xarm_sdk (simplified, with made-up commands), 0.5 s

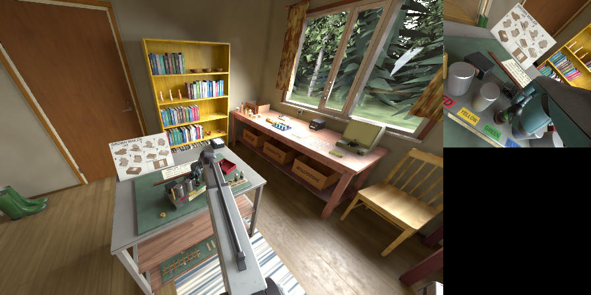R 703 -227 140, 0 -1 -100, 100 8 0, 15, tips 16 33 121, 23 62 123, 5 64 123, -8 29 64, -17 31 56. Base. Camera 24 114 797, 67 -54 -51, -63 -78 0
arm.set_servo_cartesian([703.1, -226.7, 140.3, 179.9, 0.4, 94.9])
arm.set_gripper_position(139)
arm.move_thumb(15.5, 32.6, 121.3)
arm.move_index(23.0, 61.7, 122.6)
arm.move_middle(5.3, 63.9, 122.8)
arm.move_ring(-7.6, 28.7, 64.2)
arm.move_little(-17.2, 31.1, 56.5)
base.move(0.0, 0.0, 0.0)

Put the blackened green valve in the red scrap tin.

arm.set_servo_cartesian([704.5, -232.3, 174.9, 179.9, 0.4, 94.4])
arm.set_gripper_position(7)
arm.move_thumb(15.5, 47.6, 115.3)
arm.move_index(21.9, 54.7, 120.4)
arm.move_middle(5.4, 54.0, 118.8)
arm.move_ring(-8.6, 28.7, 62.2)
arm.move_little(-16.6, 30.7, 57.3)
base.move(0.1, 0.0, 0.0)
